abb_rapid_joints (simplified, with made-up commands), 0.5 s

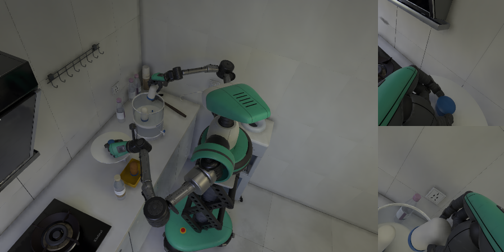R joints 118 77 -105 124 56 -66 62, 501 -290 390, 25 -3 -97, 96 -14 26, 26, tips 15 18 124, 14 73 125, 7 45 63, -10 43 55, -22 42 50. L joints 73 63 -77 127 -159 69 -37, 544 164 346, 63 -51 -58, -63 -77 -1, 17, tips 15 -25 124, 15 -69 126, 6 -45 63, -10 -43 56, -22 -42 51. Torso joints 361. Base. Camera 26 840 1366, 13 -68 -73, -95 -29 11
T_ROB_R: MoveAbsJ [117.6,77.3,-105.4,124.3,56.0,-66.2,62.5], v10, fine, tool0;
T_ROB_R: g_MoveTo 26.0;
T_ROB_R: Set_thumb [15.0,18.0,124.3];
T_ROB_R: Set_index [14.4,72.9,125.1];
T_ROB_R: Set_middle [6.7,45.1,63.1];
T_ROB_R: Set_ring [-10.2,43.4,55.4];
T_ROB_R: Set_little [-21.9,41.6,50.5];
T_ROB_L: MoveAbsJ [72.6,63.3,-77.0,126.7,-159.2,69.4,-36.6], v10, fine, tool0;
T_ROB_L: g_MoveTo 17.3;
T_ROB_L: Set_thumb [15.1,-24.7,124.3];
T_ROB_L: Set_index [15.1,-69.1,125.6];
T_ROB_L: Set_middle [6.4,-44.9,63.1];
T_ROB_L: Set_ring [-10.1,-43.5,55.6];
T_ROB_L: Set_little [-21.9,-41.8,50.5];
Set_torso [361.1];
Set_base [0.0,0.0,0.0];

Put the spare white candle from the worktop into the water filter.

T_ROB_R: MoveAbsJ [117.7,76.9,-105.3,124.5,56.0,-66.7,62.9], v80, fine, tool0;
T_ROB_R: g_MoveTo 10.8;
T_ROB_R: Set_thumb [19.8,62.7,107.2];
T_ROB_R: Set_index [22.3,30.1,106.3];
T_ROB_R: Set_middle [6.7,45.1,63.0];
T_ROB_R: Set_ring [-10.4,43.7,55.2];
T_ROB_R: Set_little [-21.4,41.6,50.5];
T_ROB_L: MoveAbsJ [72.5,64.0,-76.9,126.9,-159.1,68.9,-36.5], v80, fine, tool0;
T_ROB_L: g_MoveTo 2.3;
T_ROB_L: Set_thumb [16.9,-42.5,119.4];
T_ROB_L: Set_index [17.3,-52.6,121.4];
T_ROB_L: Set_ring [-10.3,-43.7,55.4];
T_ROB_L: Set_little [-21.3,-41.3,50.8];
Set_base [-0.7,-33.8,-0.4];
